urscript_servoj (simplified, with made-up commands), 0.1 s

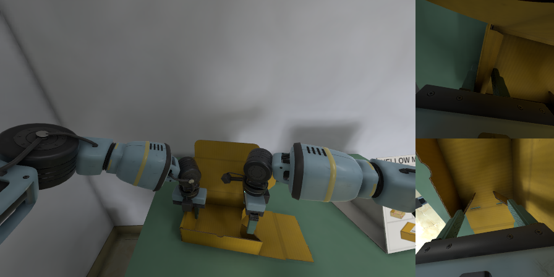R joints 119 25 -101 96 93 -80 -18, 498 -93 87, 0 0 -100, 100 -3 0, 93. L joints 126 20 -123 92 -78 62 -118, 514 108 31, 0 0 -100, -5 -100 0, 30. Torso joints 430. Base. Camera 190 11 528, 88 10 -46, 11 -99 0
right: servoj([2.0750, 0.4449, -1.7686, 1.6840, 1.6298, -1.4029, -0.3189])
right: rq_move(40)
left: servoj([2.2067, 0.3517, -2.1387, 1.5992, -1.3531, 1.0887, -2.0569])
left: rq_move(186)
set_torso([0.430])
set_base([0.000, 0.000, 0.0000])

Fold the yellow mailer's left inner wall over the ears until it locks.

right: servoj([2.0550, 0.4446, -1.7859, 1.6811, 1.6100, -1.3865, -0.3203])
right: rq_move(37)
left: servoj([2.2016, 0.3665, -2.1437, 1.5981, -1.3593, 1.0862, -2.0698])
left: rq_move(223)
set_torso([0.429])
set_base([0.000, 0.000, -0.0002])
